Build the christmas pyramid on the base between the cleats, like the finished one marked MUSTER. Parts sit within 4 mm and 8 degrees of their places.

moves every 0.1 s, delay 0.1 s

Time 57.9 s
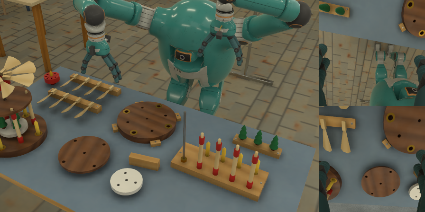C536 R440678548500600500593500464126t500425646i512574647m488574647e420632619 L550657542500600500407500536126t500575645i512426647m488426647e618624559

hold
R500497500 L500497500e499502497
R500491501e498499499 L500491501e498504492
R500483501e498495499 L500484501e496501490
R500477500499500500500e500490499 L500478501499500500500e495496490
R501472500e502486498 L500473501e493492492
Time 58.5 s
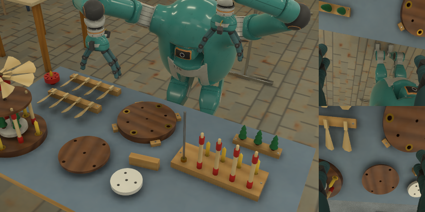C536 R440673548500600499593500464126t500425646i512574647m488574647e420631619 L550652542500600499407500536126t500575645i512426647m488426647e617625557

R500474501e503484499 L501474501e495489495
R500479501e503483500 L500479500e497486499
R500482500e502484500 L500482500500500500500e499484501
R500480500e503482501 L500480500e500481503
R500478500e504480501 L500478501e500478504
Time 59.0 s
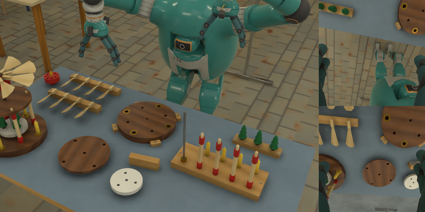C536 R440659548499600499593500464126t500425646i512574647m488574647e421622618 L551639542500600499407500536126t500575645i512426647m488426647e614618555

R500478500e505480501 L500479501e500478504
R500479500e505480502 L500480500e500479504
R500484500e506482502 L500483499e500480504
R500492499e506485501 L499489498e501482505
R499501498501500500500e504496498 L499499497501500500500
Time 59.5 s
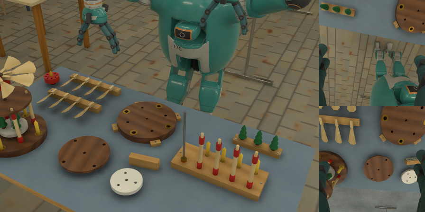C536 R440648548500600499593500464126t500425646i512574647m488574647e424611619 L551627543500600499407501536126t500575645i512426647m488426647e614606557

R499505498 L499504497
hold
R500494500
hold
L500499501500500500500
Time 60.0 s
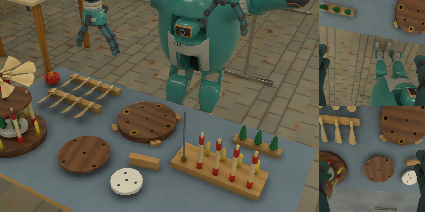C536 R440649548500600500593500464126t500425646i512574647m488574647e425611618 L550628542500600500407500536126t500575645i512426647m488426647e614604557

L500499500 B503503495
B511510485
B520518473
B528524464
B531527459
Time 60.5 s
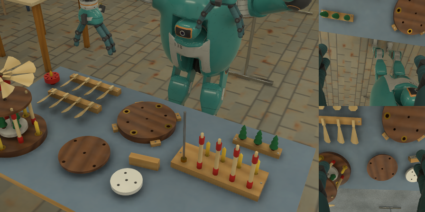C536 R436649547500600499591500459126t500425646i512574647m488574647e425610618 L546628535500600499409500542126t500575645i512426647m488426647e611604549

B531527459
B528524463
B521519471
B512511483
hold
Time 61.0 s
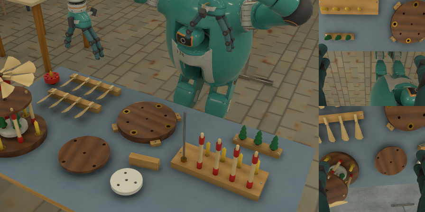C536 R427649542500600500585500447126t500425646i512574647m488574647e426610615 L534628515500600500415500553126t500575645i512426647m488426647e601604520

hold
hold
hold
hold
hold
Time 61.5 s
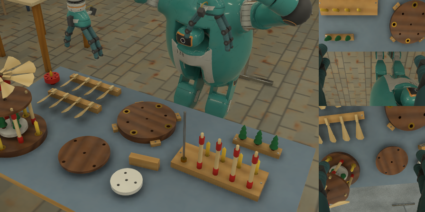C536 R427649543499600500585500447126t500425646i512574647m488574647e426610616 L534628516500600500416500554126t500575645i512426647m488426647e600604519

hold
hold
R509508494501505493500t500507500i500493500m500493500 L508511499e514499503
R520518487502511486500t500512500i500488500m500488500 L518523498e530500506
R529525481503516480500t500511500i500489500m500489500 L527533497e538503508
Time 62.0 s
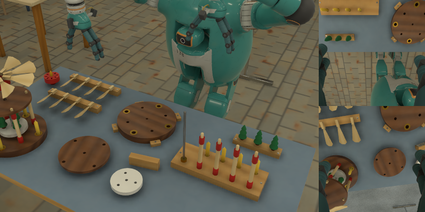C536 R430652541507600501581495442124t500429646i512570647m488570647e426611614 L537632516500600500416500554126t500575645i512426647m488426647e602604519

R534527478502519476500t500509499i500490499m500490499 L531537498
R535532478503520475500t500507500i500489500m500489500 L533541498
R535532477503520474500t500506500i500489500m500489500 L533542498
R536532477503520474500t500506500i500488500m500488500 L533541498
R536532478503520474500t500507500i500489500m500489500 L532540498
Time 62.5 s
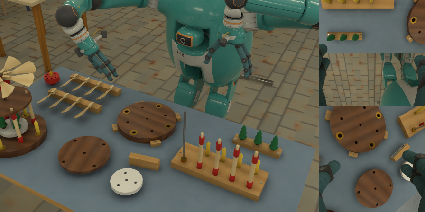C536 R450668529550586496547469417092t500443646i512552647m488552647e428626606 L554653514500600500416500554126t500575645i512426647m488426647e624610524

R536533478502520474500t500507500i500489500m500489500 L530537498
R536534478502520474500t500508500i500488500m500488500 L526532498
R536533479503520474500t500508500i500488500m500488500 L519524498
R537534479503520474500t500509500i500488500m500488500 L513516499
R538534479502520474500t500509500i500488500m500488500 L507508499
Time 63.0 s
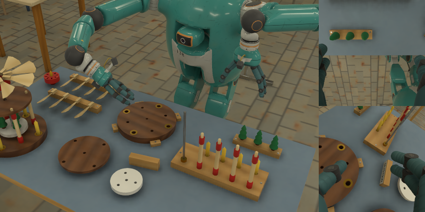C536 R471685516580554475494464407064t500454646i512535647m488535647e427648606 L568670513500600500416500554126t500575645i512426647m488426647e639616532

R538534479502521474500t500509500i500488500m500488500
R538534479503521474500t500512500i500494500m500494500e513547506
R539533479503520475500t500512500i500495500m500495500e518542503
R539532478502519476500t500512500e524542500
R538530479502518479500t500503499i500496499m500496499e532545499
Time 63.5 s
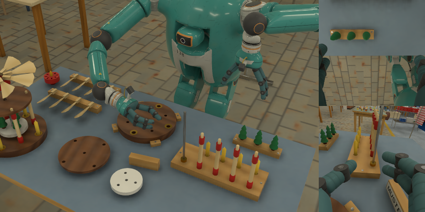C536 R492702504582515445447485417036t500470646i512523647m488523647e433674609 L569672513500600500416500554126t500575645i512426647m488426647e640616533

R534523479502513485500t500510497i500490497m500490497
R529511479500508491500t500503499i500498499m500498499
R523506483500504496500t500511497i500494498m500494498
R516502487t500500501i500505501m500505501
R508500492
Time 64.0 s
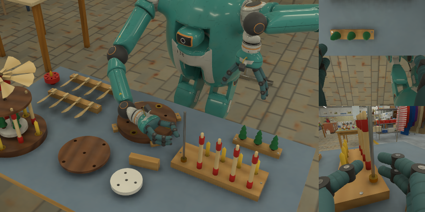C536 R508710493573500431431500427019t500480644i512516645m488516645e450690604 L569672513500600500416500554126t500575645i512426647m488426647e640616533

R502500498500500500500t500497502i500505502m500505502
hold
hold
R500500500
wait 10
R505499495499500499500
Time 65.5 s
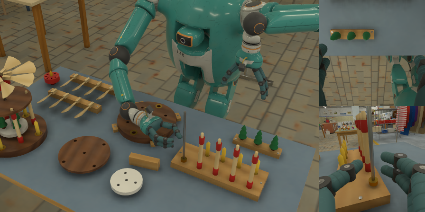C536 R509710492573500431431500427026t500478645i512521647m488521647e452689602 L569672513500600500416500554126t500575645i512426647m488426647e640616533

R510498491497500498500
R513498489
R512499489499500499500
R509499491
R507499493
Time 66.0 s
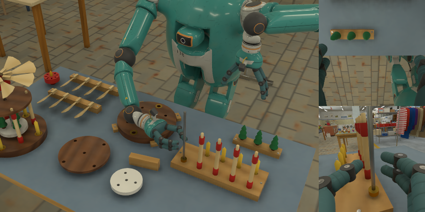C536 R514709487573496432431499427026t500478645i512521647m488521647e459689598 L569672513500600500416500554126t500575645i512426647m488426647e640616533

hold
R501500499
Rt500504500i500495500m500495500
Rt500505500
Rt500505500i500494500m500494500
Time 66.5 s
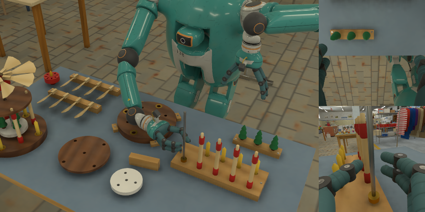C536 R516709485573496431431500427025t500479645i512520647m488520647e462688596 L569672513500600500416500554126t500575645i512426647m488426647e640616533

Rt500505500i500494500m500494500
Rt500505500i500494500m500494500
Rt500505500i500494500m500494500
Rt500505500i500494500m500494500
Rt500505500i500494500m500494500
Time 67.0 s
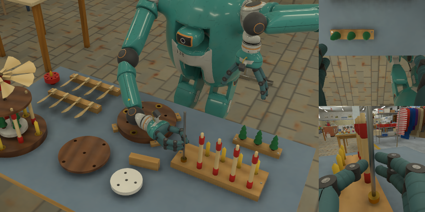C536 R516709485573496431431500427008t500487645i512512647m488512647e462688596 L569672513500600500416500554126t500575645i512426647m488426647e640616533

Rt500500499i500497500m500499500
Rt500504498i500497498m500497498
Rt500507497i500495497m500494497
Rt500510496i500494497m500493497
hold
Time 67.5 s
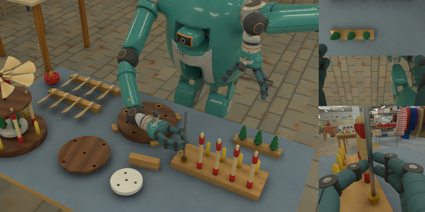C536 R516709485573496431431500427004t500488645i512509647m488509647e462688596 L569672513500600500416500554126t500575645i512426647m488426647e640616533

Ri500493497m500493497
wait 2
R501492499502500501500
R501482499503500503500
R496476506502499502500
R490476516501497500500
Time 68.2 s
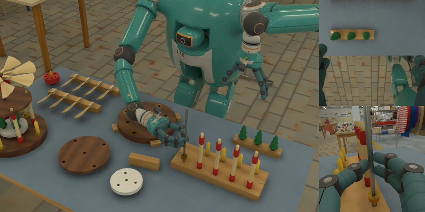C536 R516704485573500432432500427003t500489645i512509647m488509647e458686596 L569672513500600500416500554126t500575645i512426647m488426647e640616533

R482478529500495500500e458484518
R476481540499493500500e452480525
R473484546500492500500e454478528
R472484547500491500500e459479531
R473484545500491500500e466481532
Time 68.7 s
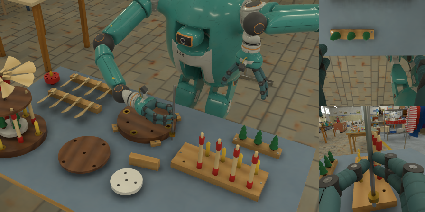C536 R504694505580501440440500420003t500489645i512509647m488509647e436677607 L569672513500600500416500554126t500575645i512426647m488426647e640616533

R473485546500492499500e470482533
R473486546499492499500e473483534
R472491546500491500500e477485534
R472498546500491500500e482489533
R474506544499492500500
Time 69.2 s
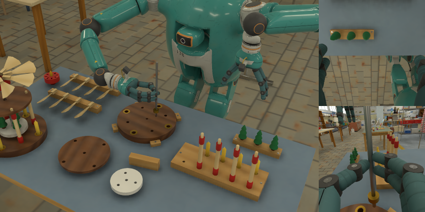C536 R490687531588501452452500412003t500489645i512509647m488509647e419667626 L569672513500600500416500554126t500575645i512426647m488426647e640616533

R479517536500493499500
R486524524500495499500
R492524512
R498520504500499500500
R500512501
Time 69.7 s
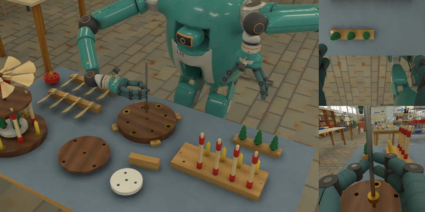C536 R481697545592500460460500408003t500489645i512508647m488509647e416668637 L569672513500600500416500554126t500575645i512426647m488426647e640616533

hold
hold
R500506499
R499512498501500500500
R499512499
